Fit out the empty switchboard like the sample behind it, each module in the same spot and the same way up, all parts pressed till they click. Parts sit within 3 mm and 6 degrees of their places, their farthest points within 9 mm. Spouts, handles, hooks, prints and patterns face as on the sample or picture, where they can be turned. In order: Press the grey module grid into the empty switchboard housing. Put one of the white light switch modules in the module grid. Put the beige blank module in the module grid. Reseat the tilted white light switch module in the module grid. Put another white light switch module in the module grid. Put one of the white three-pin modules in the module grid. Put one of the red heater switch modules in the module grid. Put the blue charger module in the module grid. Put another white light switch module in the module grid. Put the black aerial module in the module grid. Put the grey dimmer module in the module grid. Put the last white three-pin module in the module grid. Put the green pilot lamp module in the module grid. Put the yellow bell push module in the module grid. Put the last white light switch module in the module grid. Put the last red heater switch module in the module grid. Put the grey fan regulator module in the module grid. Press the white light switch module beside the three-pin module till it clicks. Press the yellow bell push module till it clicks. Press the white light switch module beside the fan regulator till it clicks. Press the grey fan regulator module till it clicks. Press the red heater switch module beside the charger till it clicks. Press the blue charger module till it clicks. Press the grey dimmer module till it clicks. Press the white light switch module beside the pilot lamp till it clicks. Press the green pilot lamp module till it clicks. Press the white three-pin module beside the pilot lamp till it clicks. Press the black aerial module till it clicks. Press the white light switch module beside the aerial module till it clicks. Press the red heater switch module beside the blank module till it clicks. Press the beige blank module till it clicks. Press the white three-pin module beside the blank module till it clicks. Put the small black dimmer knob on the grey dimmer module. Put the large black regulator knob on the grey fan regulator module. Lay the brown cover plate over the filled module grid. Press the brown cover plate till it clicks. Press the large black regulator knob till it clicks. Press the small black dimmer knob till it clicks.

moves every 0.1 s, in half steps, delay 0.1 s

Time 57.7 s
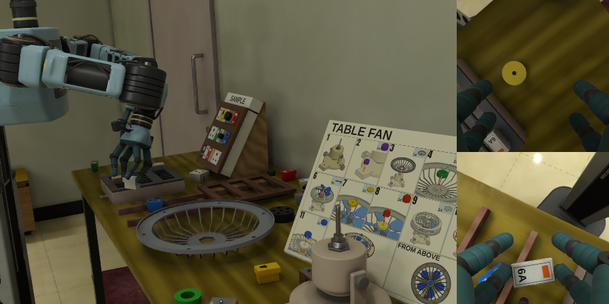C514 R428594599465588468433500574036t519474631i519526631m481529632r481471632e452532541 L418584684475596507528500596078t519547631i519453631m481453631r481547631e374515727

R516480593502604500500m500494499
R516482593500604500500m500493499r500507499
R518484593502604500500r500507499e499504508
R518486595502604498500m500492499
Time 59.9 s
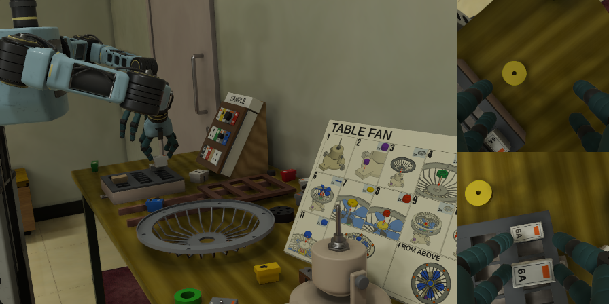C514 R442595655489588546597500524036t519474631i519526631m481528631r481472631e450537554 L418584684475596507528500596078t519547631i519453631m481453631r481547631e374515727

R496518501498494500500r500514496
R496522499m500485496r500515496
R498524500
R498522498
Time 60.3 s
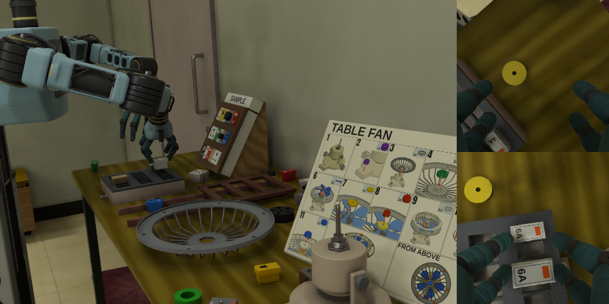C514 R441598655487589544596500527036t519474631i519526631m481528631r481472631e449538555 L418584684475596507528500596078t519547631i519453631m481453631r481547631e374515727

R498522498m500485496r500516496
R498520498m500484496
R498522498
R498522498r500517496
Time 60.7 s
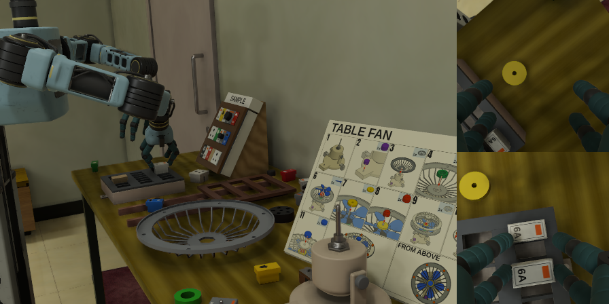C514 R441602655487589544596500527036t519474631i519526631m481528631r481472631e448540555 L418584684475596507528500596078t519547631i519453631m481453631r481547631e374515727

R499518496m500483496
R499516496
Rr500518496
hold
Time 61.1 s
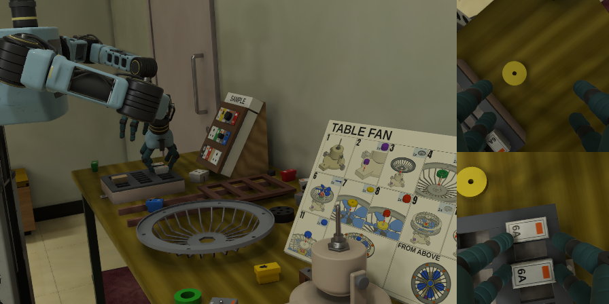C514 R441604655487589544596500527036t519474631i519526631m481528631r481472631e448541555 L418584684475596507528500596078t519547631i519453631m481453631r481547631e374515727

Rm500482496
R498504498500500500500
Rt500493500i500507500m500488497r500512497
R498502498t500481500i500519500m500502500r500499500
R498500498t500481500i500520500m500508501r500493500
R500498498m500511501r500490501
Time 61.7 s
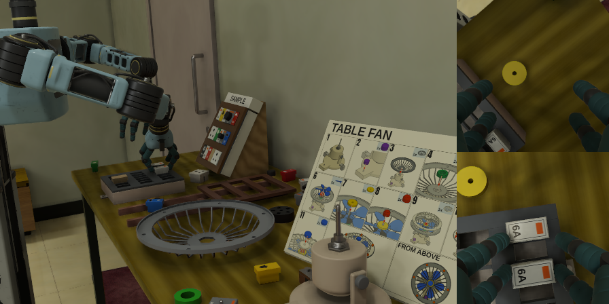C514 R441604655487589544596500527058t519462631i519536631m481530631r481471631e448541555 L418584684475596507528500596078t519547631i519453631m481453631r481547631e374515727

R500492498i500507500m500512501r500487501
R498484498t500498500m500512500r500487500
R499472496m500509499 L501498494500498498500
R499456496r500494499e512472500 L516492486500490498500
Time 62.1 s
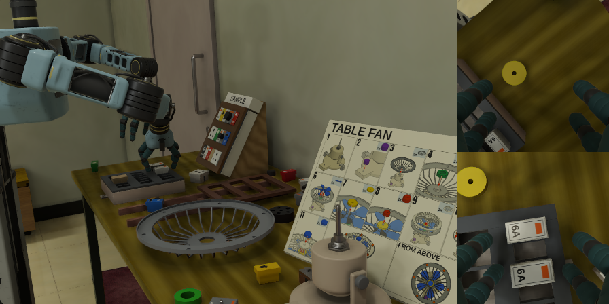C514 R441603655487589544596500527077t519453631i519547631m481543632r481457632e448540555 L418584684475596507528500596078t519547631i519453631m481453631r481547631e374515727

R498440488496500497500e515464494 L534490474500478498500
R498434453484500496500e521452479 L562498456500460498500
R499436413473500492500e523444463 L585512438500446498500
R500446377463500489500e523438447 L600528426501434496500
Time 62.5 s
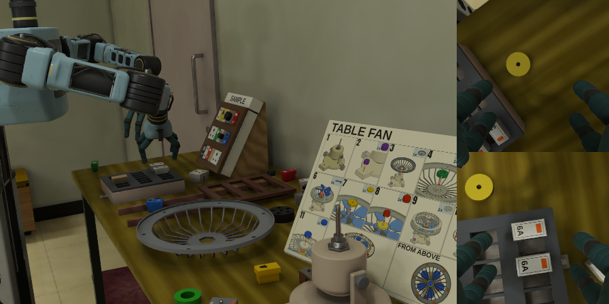C514 R441594651489591540596500527078t519453631i519547631m481547631r481453631e451533552 L425583680475597504513500599078t519547631i519453631m481453631r481547631e384514725

R501456357459500489500e519442434 L609536421501430496500
R500466347461500491500e512448423 L611544420499428494500
R500472343465500491500e505454412 L611550420499428494500
R501476341471498494500 L609554423501430494500
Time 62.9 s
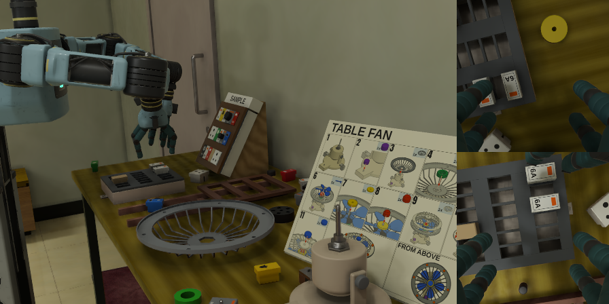C514 R442587628495598521596499527078t519453631i519547631m481547631r481453631e454524539 L443590667476597494474499597078t519547631i519453631m481453631r481547631e403516718

R501478341476498495500 L604558427501434494500
R501480339484500498500 L593558436501442494500
R501482339 L578556446501450494500
R499484337496500501500e430480344 L555550463501464494500
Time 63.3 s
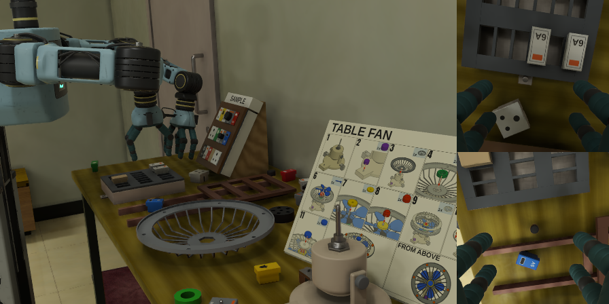C514 R443583602498599510596499527078t519453631i519547631m481547631r481453631e450520517 L461599656481597487441499581078t519547631i519453631m481453631r481547631e416522707

R499484338502500502500e404482340 L533544476501478496500
R499486338508500503500e374480340 L515530490501488496500
R501490339511500506500
R501494341513500506500
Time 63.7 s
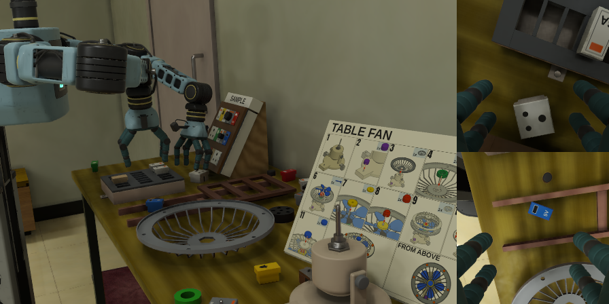C514 R443581575497599513596499527078t519453631i519547631m481547631r481453631e430517490 L467606652484598485431500572078t519547631i519453631m481453631r481547631e419525704

R500498343513500506500
R501504357514500504500
R500510375512500504500
R500518405508500503500
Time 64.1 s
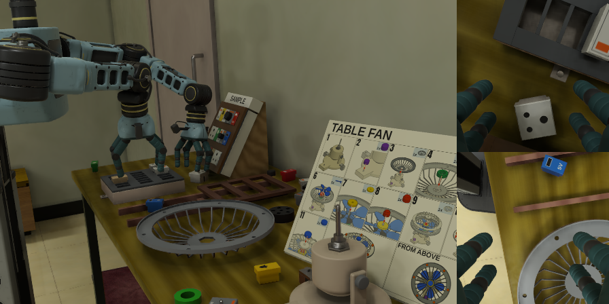C514 R444580550494597522596499527078t519453631i519547631m481547631r481453631e402515475 L467606652485598486431500572078t519547631i519453631m481453631r481547631e418525704

R499524433506500503500
R499520462
hold
hold
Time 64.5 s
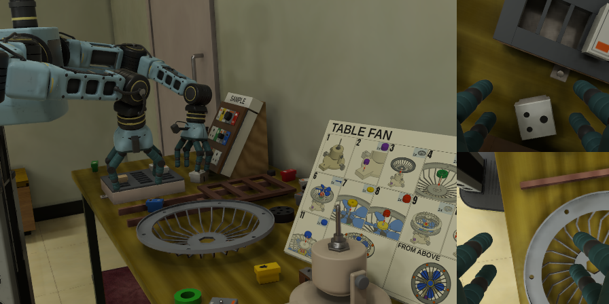C514 R444584540493596525596500527078t519453631i519547631m481547631r481453631e394515474 L467606652485598486431500572078t519547631i519453631m481453631r481547631e418525704

hold
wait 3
R498498502 L498500502
R497498504 L497500504
hold
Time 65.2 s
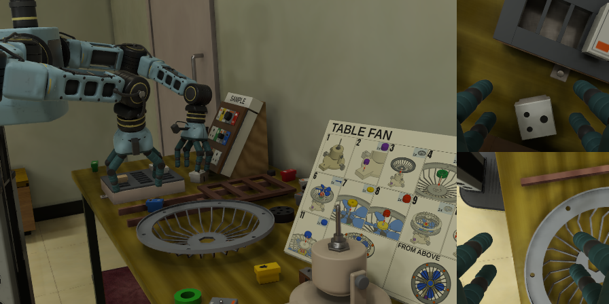C514 R444584539493597525596500527078t519453631i519547631m481547631r481453631e394515474 L467606652485598486431500572078t519547631i519453631m481453631r481547631e418525704

hold
hold
L498514502t500495500i500506500m500506500r500494500
L498526502t500489500i500512500m500512500r500488500
L498532502t500489500m500512500r500488500
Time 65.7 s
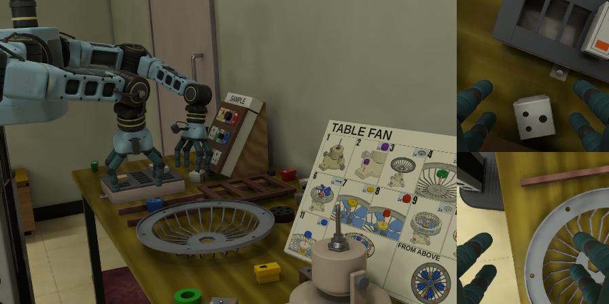C514 R444584540493597525596500527078t519453631i519547631m481547631r481453631e394515474 L467608652485598485431500572073t519544631i519455631m481456631r481544631e418526703

L498528502t500489500i500511500m500512500r500488500
L496518501t500489500i500512500m500511500r500489500
L498508502t500495499i500508499m500507499r500493499
Lt500496500i500504500m500504500r500496500
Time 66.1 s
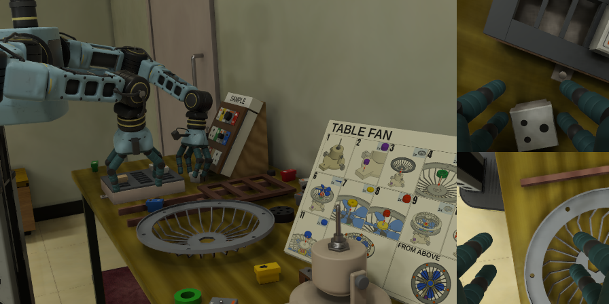C514 R444584540493597525596500527078t519453631i519547631m481547631r481453631e394515474 L467612652485598485431500572045t519530632i519469631m481469631r481530631e419528703

L498496502t500495499i500506499m500507499r500493499
L498478502t500489497i500515496m500517496r500483496
L495458505t500484495i500524492m500526492r500474492
L480444530t500502501i500497501m500502500r500498500
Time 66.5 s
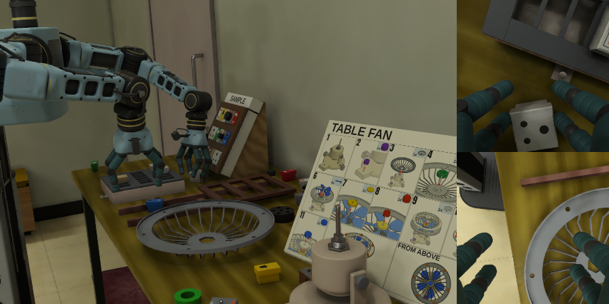C514 R444584540493597525596500527078t519453631i519547631m481547631r481453631e394515474 L467610652485598486431500572026t519522629i519480629m481471631r481528631e418526704

L460444557m500502500r500498500
L442462587500502500500m500503500
L434482600r500496500
L435504598500504502500m500505499
